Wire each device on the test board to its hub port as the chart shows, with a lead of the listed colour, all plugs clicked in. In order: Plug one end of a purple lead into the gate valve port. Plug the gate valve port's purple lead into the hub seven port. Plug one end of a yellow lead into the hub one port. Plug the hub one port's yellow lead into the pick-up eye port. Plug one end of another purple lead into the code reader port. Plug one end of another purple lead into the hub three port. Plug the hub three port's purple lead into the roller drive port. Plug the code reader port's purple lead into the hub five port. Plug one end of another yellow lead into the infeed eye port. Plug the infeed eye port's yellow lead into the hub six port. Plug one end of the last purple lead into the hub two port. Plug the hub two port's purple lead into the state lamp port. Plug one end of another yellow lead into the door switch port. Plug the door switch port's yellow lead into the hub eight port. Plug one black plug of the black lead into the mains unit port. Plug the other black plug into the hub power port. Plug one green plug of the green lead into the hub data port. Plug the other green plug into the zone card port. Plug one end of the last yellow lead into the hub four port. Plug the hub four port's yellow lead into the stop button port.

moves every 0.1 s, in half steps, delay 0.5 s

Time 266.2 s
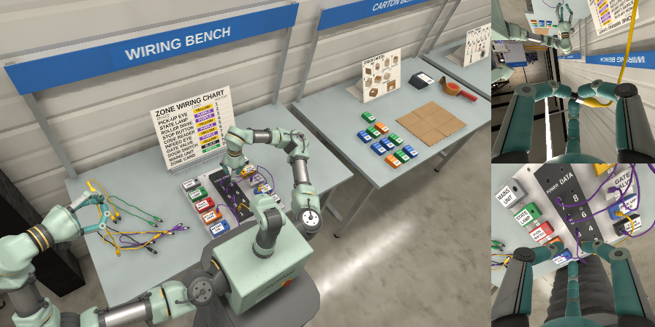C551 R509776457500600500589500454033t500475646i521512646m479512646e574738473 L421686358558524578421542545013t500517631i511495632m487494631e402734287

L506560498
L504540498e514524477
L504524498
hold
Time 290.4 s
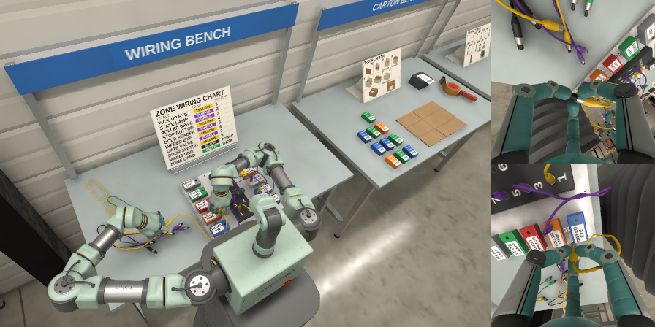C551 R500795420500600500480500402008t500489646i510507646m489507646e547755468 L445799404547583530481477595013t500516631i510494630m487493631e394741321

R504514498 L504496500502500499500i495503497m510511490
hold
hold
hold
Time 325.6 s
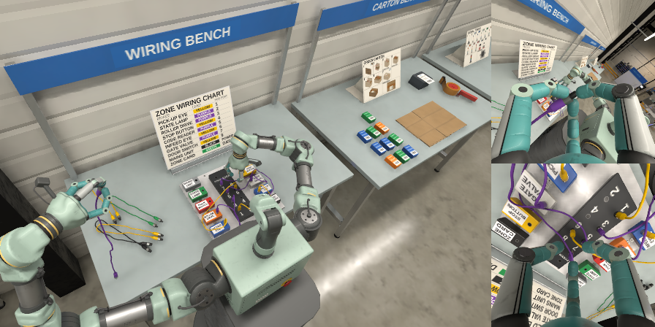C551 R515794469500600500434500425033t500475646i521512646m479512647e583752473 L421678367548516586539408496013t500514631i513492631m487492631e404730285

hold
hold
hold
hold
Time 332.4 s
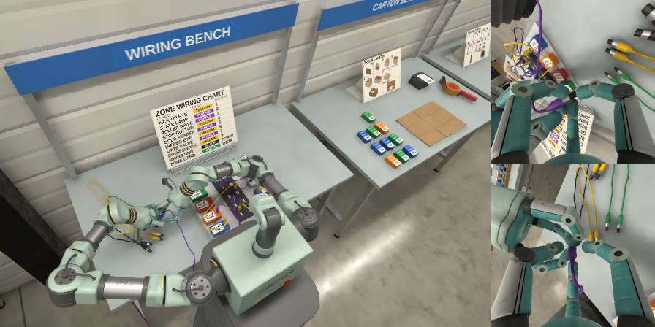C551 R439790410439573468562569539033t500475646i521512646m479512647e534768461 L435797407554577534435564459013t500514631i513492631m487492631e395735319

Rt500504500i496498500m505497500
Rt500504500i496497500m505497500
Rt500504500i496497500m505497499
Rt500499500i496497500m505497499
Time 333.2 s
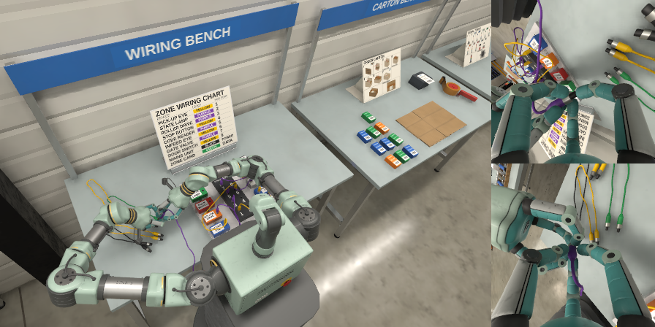C551 R439790410439573468562569538014t500484646i513508647m488507647e534768461 L435797407554577534435564459013t500514631i513492631m487492631e395735319

hold
hold
Rt500517491
hold
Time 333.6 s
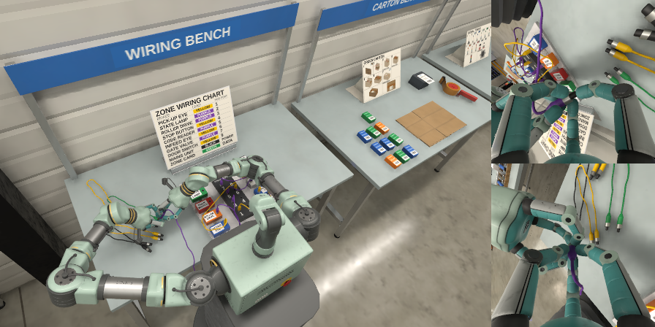C551 R439790410439573468562569538010t500485647i511506647m490505647e534768461 L435797407554577534435564459014t500514631i513492631m487492631e395735319

hold
hold
hold
hold
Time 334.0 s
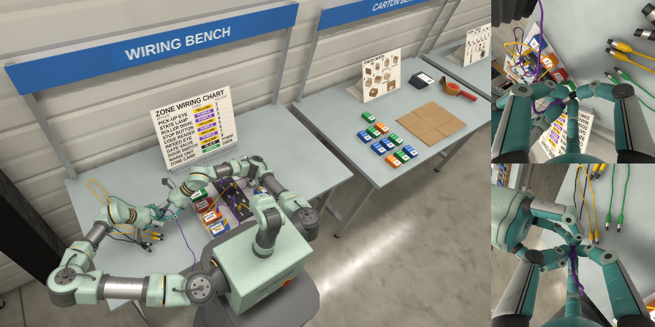C551 R439790410439573468562569538008t500486646i510506646m491505646e534768461 L435797407554577534435564459014t500514631i513492631m487492631e395735319

hold
hold
hold
hold
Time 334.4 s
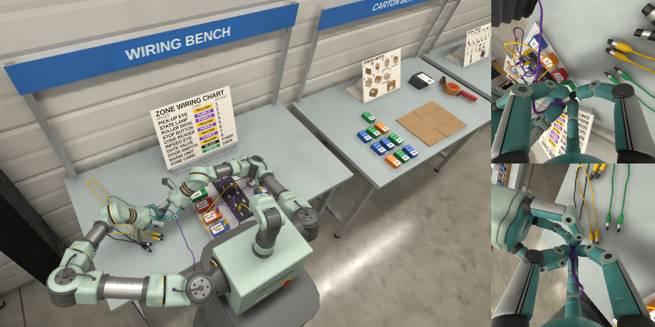C551 R439790410439573468562569538008t500486646i510506646m491505646e534768461 L435797407554577534435564459014t500514631i513492631m487492631e395735319

hold
hold
hold
hold
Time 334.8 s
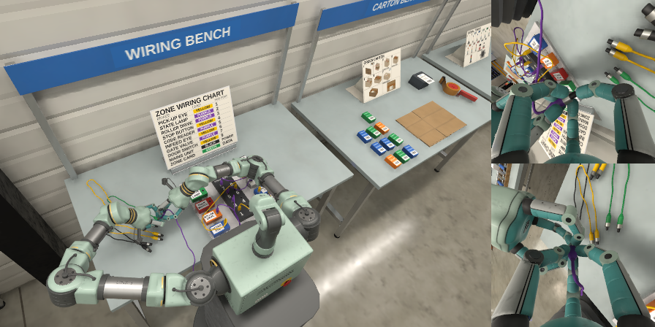C551 R439790410439573468562569538008t500486646i510506646m491505646e534768461 L435797407554577534435564459014t500514631i513492631m487492631e395735319

hold
hold
hold
hold
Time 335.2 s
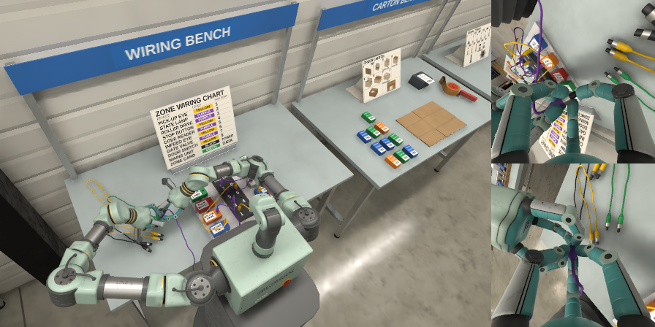C551 R439790410439573468562569538008t500486646i510506646m491505646e534768461 L435797407554577534435564459014t500514631i513492631m487492631e395735319

hold
hold
hold
hold
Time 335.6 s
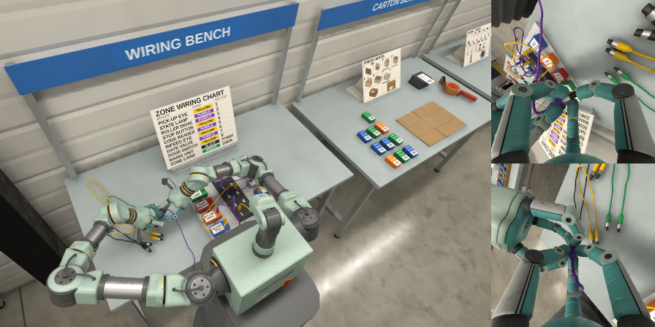C551 R439790410439573468562569538008t500486646i510506646m491505646e534768461 L435797407554577534435564459014t500514631i513492631m487492631e395735319

hold
hold
hold
hold
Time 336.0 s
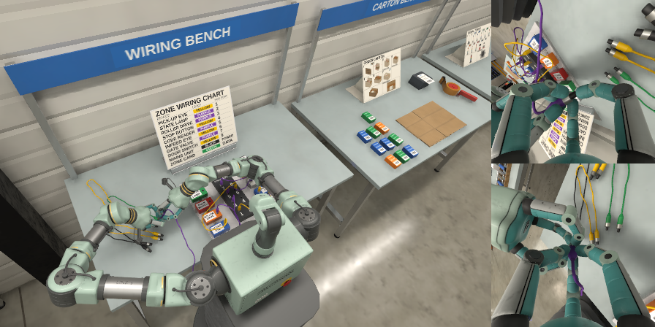C551 R439790410439573468562569538008t500486646i510506646m491505646e534768461 L435797407554577534435564459014t500514631i513492631m487492631e395735319

hold
hold
hold
hold
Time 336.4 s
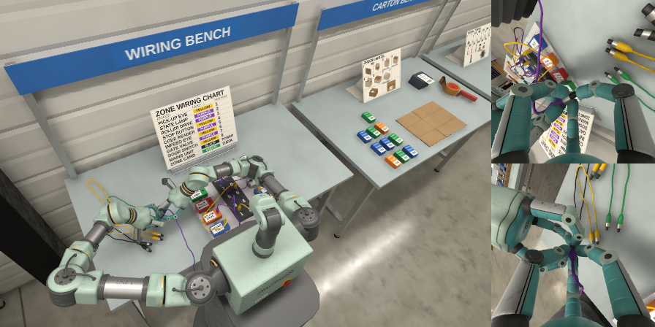C551 R439790410439573468562569538008t500486646i510506646m491505646e534768461 L435797407554577534435564459014t500514631i513492631m487492631e395735319

hold
hold
hold
hold
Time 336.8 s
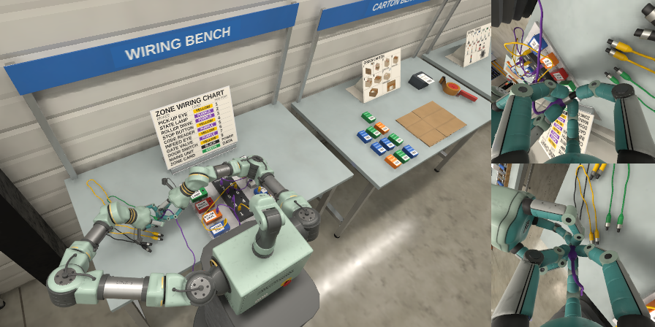C551 R439790410439573468562569538008t500486646i510506646m491505646e534768461 L435797407554577534435564459014t500514631i513492631m487492631e395735319

hold
hold
hold
hold
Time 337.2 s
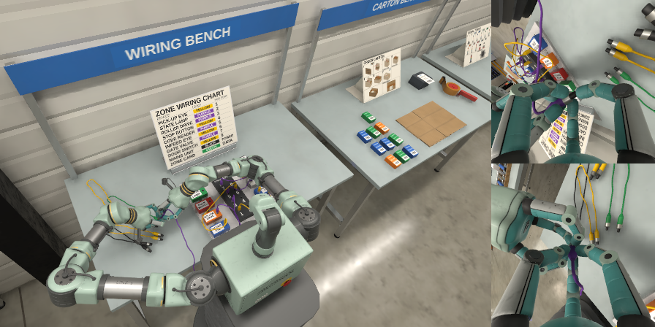C551 R439790410439573468562569538008t500486646i510506646m491505646e534768461 L435797407554577534435564459014t500514631i513492631m487492631e395735319

hold
hold
hold
hold
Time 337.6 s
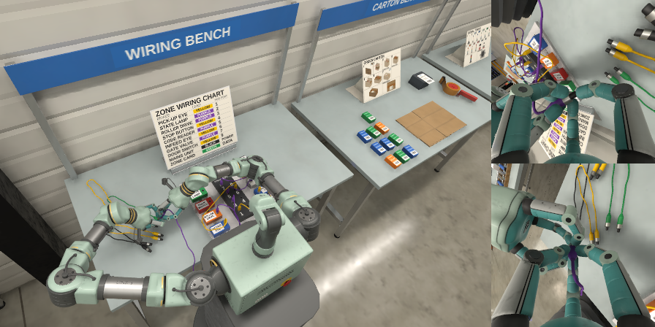C551 R439790410439573468562569538008t500486646i510506646m491505646e534768461 L435797407554577534435564459014t500514631i513492631m487492631e395735319

hold
hold
Li489504492m511503493
Lt500499500i495501497m505501498
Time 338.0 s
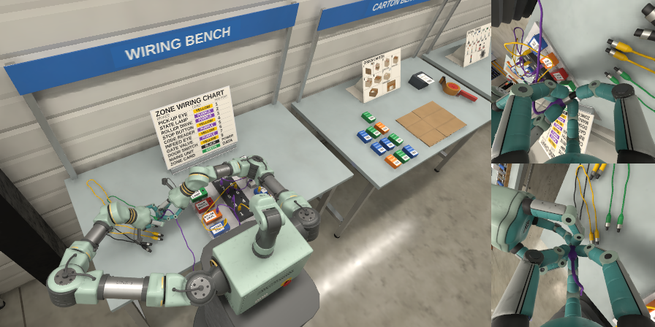C551 R439790410439573468562569538008t500486646i510506646m491505646e534768461 L435797407554577534435564459014t500514631i513492631m487492631e395735319

Lt500501500i501500500m499500500
Lt500502500i502499500m498499500
Lt500504500i503498500m498498500
Lt500505500i503498500m497498500
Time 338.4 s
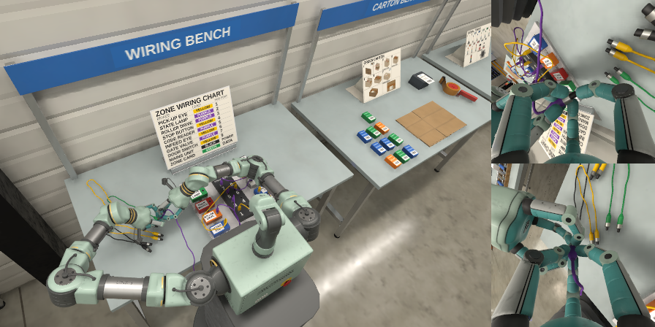C551 R439790410439573468562569538008t500486646i510506646m491505646e534768461 L435797407554577534435564459014t500514631i513492631m487492631e395735319

Lt500506501i504497501m495497501
Lt500505501i503498501m495497501
Lm497499501
hold
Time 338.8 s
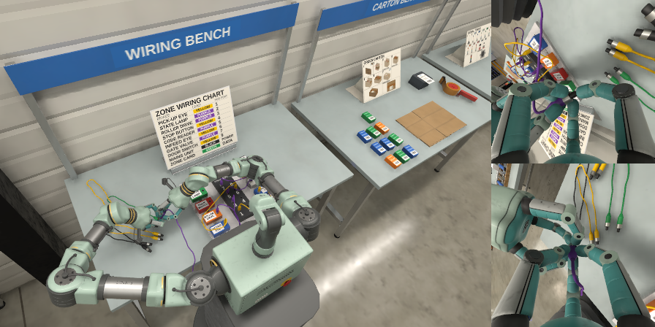C551 R439790410439573468562569538008t500486646i510506646m491505646e534768461 L435797407554577534435564459016t500515631i515492631m485492631e395735319

Li501500501
hold
hold
hold
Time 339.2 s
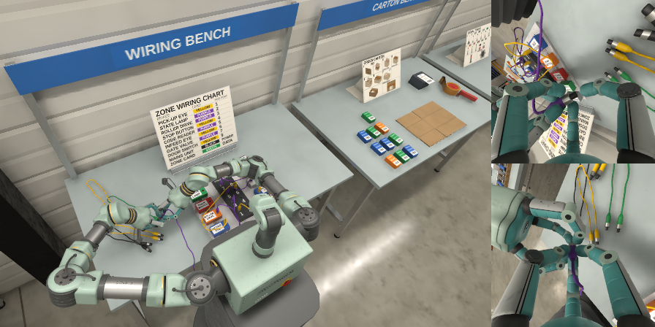C551 R439790410439573468562569538008t500486646i510506646m491505646e534768461 L435797407554577534435564459028t500522632i519489632m480488632e395735319

L502498499
L496496495
R504496500 L487494490498500501500
R510488502 L471490477494500507500
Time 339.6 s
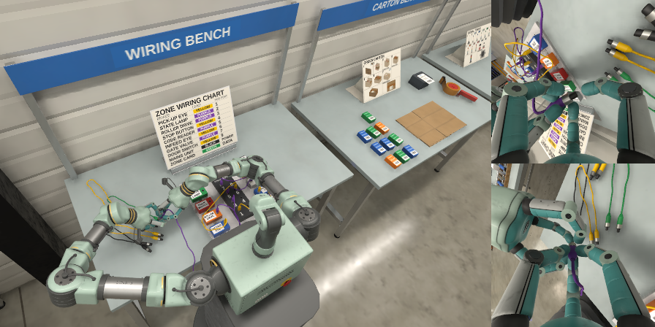C551 R439790410439573468562569538008t500486646i510506646m491505646e534768461 L435797407554577534435564459030t500522632i519489632m480489633e395735319

R516480506 L452486462489500515500
R521470509 L436482444480500534500
R524460510503502501500 L423480430468500552500e508458484
R524442512508508503500 L420480421459500567500e509454496
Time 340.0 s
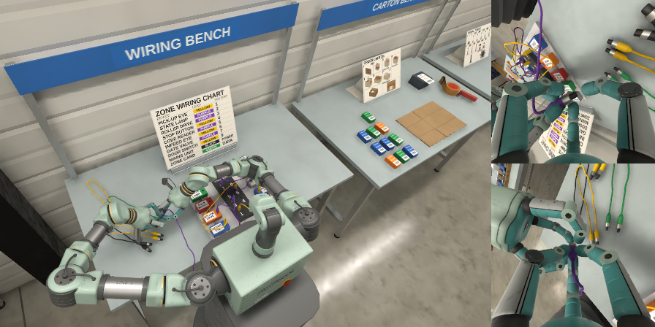C551 R439790410439573468562569538008t500486646i510506646m491505646e534768461 L435797407554577534435564459030t500523632i520489633m480489633e395735318

R524424512511512506500 L416480418453500574500e508458508
R522402512516518508500 L424482426457500568500e506466515
R522386510520522511500 L435484438464500558500e507468521
R517374510524524512500 L456488457474500541500e504474516
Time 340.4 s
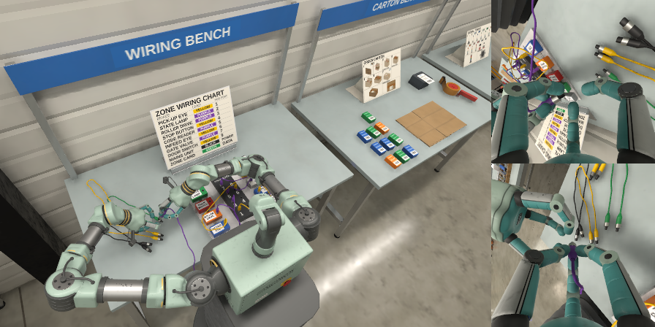C551 R441788411439573468562569538008t500486646i510506646m491505646e536766462 L427796401547583529430555455030t500522632i520489633m480489633e396731314

R516372506524524512500 L475492476
R510368502524524512500
R502368499524524512500
R498368494525526513500 L502496499499500503500
